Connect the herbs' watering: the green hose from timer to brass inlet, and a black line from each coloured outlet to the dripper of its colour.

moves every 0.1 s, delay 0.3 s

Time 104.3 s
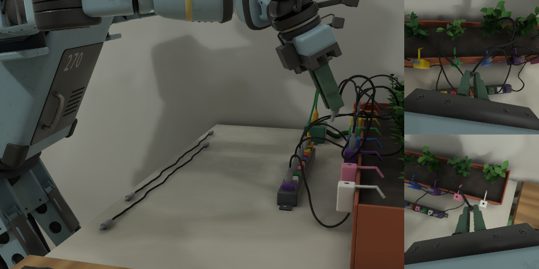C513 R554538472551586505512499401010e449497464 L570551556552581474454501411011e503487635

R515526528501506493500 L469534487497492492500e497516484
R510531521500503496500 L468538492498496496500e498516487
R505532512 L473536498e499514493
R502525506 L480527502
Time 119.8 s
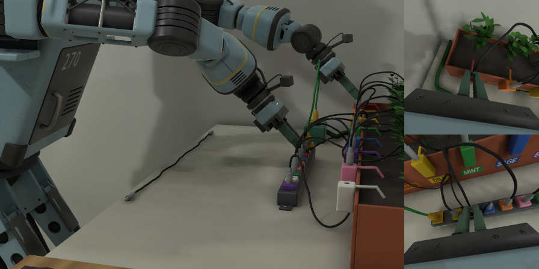C513 R560582579567571481473500404011e487510529 L609562645567571481474499403008e504504683

R499510500500490505500 L501521500500497504500
R499510500500496504500 L501522500500511504500
L501522501501518504500
L501522501502516504500
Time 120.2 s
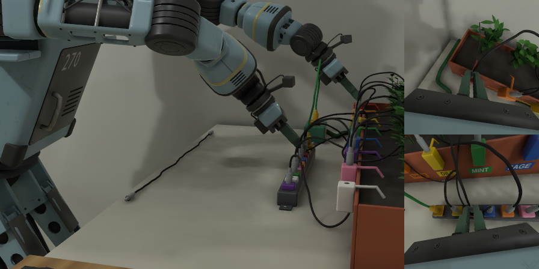C513 R560582579569572497495500400010e487508521 L609562645569572494491500400008e505501680

L501522500502503504500e502507493
L501522500502490504500e504497485
L501522500502483504500
L501522500501484504500
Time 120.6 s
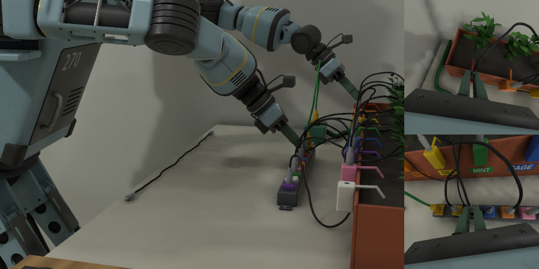C513 R560582579569572497496500400010e487508521 L609562645567572482474499403008e504503683

L501522500500497504500
L501520500500508504500
L501515500501502504500
R499509500 L500509500501491504500
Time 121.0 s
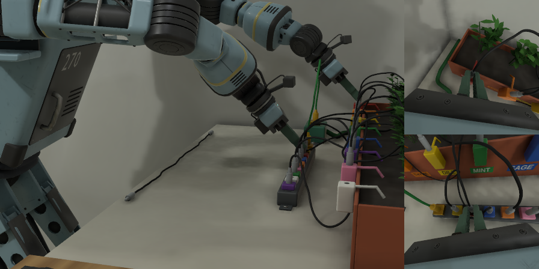C513 R560582579569572497496500400010e487508521 L609562645569572493491500400008e505500679

R499505500e500496501 L500504500501490503500
R499502500 L500499500
R499501500
L500498500499500501500
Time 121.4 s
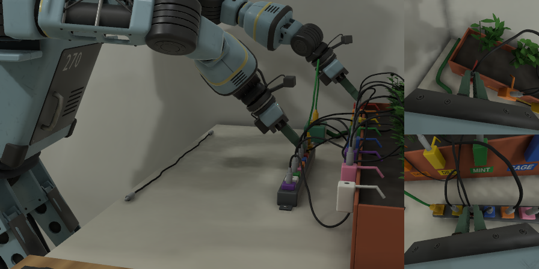C513 R560582579568573497496500400010e487507521 L609562645568573497495501400008e505499678

hold
hold
hold
hold
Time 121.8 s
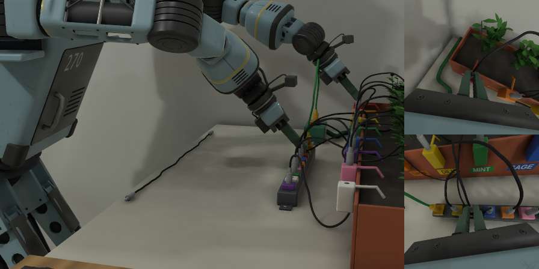C513 R560582579567574497496500400010e487507521 L609562645567575497496500400008e505499678

hold
R498501500
hold
R498502500
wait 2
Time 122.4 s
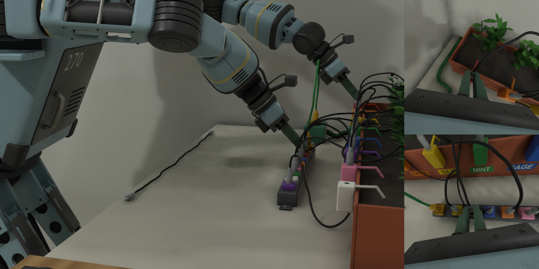C513 R560581579567574497496500400011e487507521 L609562645566575497496500400008e505499678

R499507500500507501500 L500505500500508499500
R499512500500515501500 L501511500500515499500
R499516501500518502500 L501515500500518500500
R500518501500516503500 L501518500501516501500
R500519500501503503500 L501520500501503502500e501506497
R500520500501489504500e499503488 L501520500501489503500
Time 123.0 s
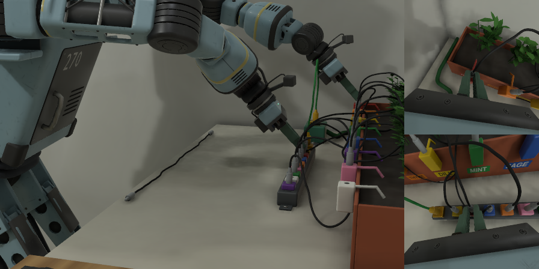C513 R560581579567573487481500402011e487509527 L609563645567573487482499402008e504503682

R500521500501482504500e499501482 L501521500502483504500
R499521500501484504500e499503484 L501519500501483504500
R499522500500497505500 L501514500500490503500e502504493
R500522500500510506500 L501509500500497503500e500505500
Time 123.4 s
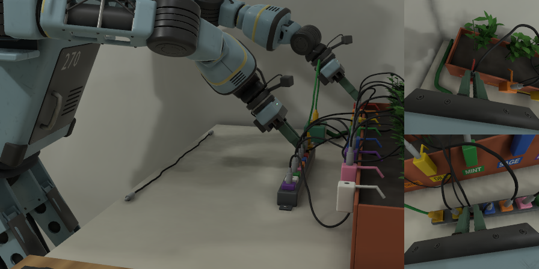C513 R560582579568572488483500402011e487509525 L609563645568572488483500401008e505500679

R500522500500517506500 L501508500500499503500e499505501
R500523500501516505500
R499522500501502505500
R499522500501488505500
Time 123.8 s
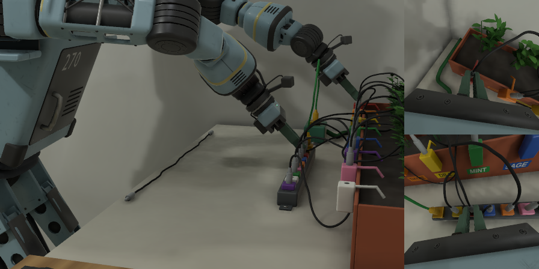C513 R560582579568572487481500402011e488509528 L609563645568573497496500400008e506500678

R499522500501482505500
R499522500501484505500
R499522500501497506500
R499521500500508506500
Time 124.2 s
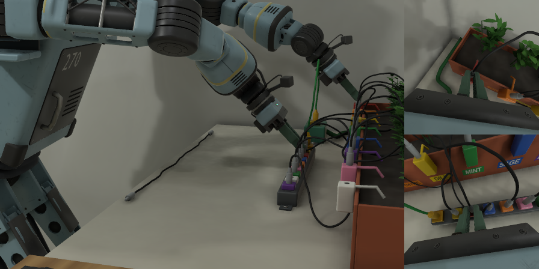C513 R560582579569571488483500401011e487509524 L609563645568573497496500400008e506501678

R499516500500501506500e500503505
R498511500501490505500e499496490 L501507500
R498506500501490504500 L500503500
R498502500 L500498500
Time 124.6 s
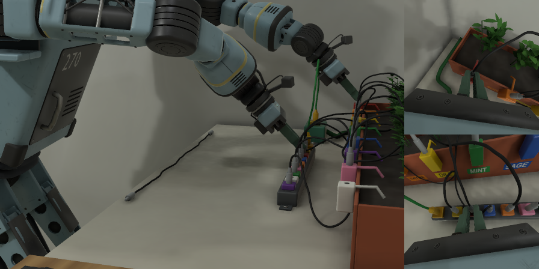C513 R560582579569572489485499401011e487509524 L609563645568573497496500400008e506500678

R498501500
L500497500
hold
hold
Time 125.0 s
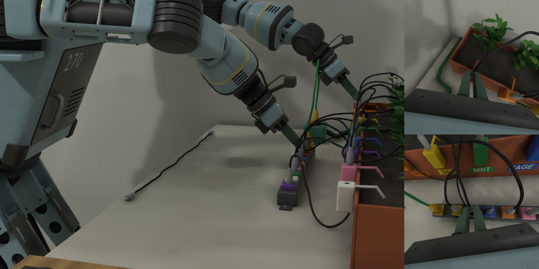C513 R560582579568574497496500400011e487507521 L609563645567575497496500400008e505500678

hold
hold
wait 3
R498507500500508501500 L500497500500500499514
R499513500500515501500
